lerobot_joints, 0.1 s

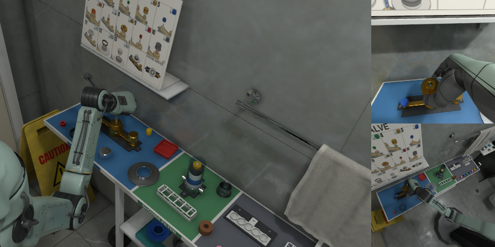R joints -35 32 102 -13 -86 61, 670 401 137, 19 54 -82, 94 -33 0, 34, tips 20 18 149, 21 88 150, 8 54 75, -14 51 67. Torso joints 493. Camera 7 -450 988, 61 47 -64, 68 -72 12
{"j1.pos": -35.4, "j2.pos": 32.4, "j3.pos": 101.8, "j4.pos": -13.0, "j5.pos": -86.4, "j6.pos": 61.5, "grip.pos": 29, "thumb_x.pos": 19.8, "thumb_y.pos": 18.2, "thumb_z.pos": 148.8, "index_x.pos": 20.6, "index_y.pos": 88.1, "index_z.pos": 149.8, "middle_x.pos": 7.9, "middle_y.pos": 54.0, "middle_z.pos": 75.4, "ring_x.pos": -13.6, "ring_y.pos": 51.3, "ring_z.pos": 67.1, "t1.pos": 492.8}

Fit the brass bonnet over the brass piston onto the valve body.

{"j1.pos": -35.4, "j2.pos": 32.4, "j3.pos": 101.6, "j4.pos": -13.1, "j5.pos": -86.4, "j6.pos": 61.5, "grip.pos": 16, "thumb_x.pos": 22.5, "thumb_y.pos": 45.2, "thumb_z.pos": 143.7, "index_x.pos": 23.7, "index_y.pos": 62.7, "index_z.pos": 143.8, "middle_x.pos": 7.9, "middle_y.pos": 53.2, "middle_z.pos": 76.0, "ring_x.pos": -13.6, "ring_y.pos": 51.4, "ring_z.pos": 67.0, "t1.pos": 492.9}
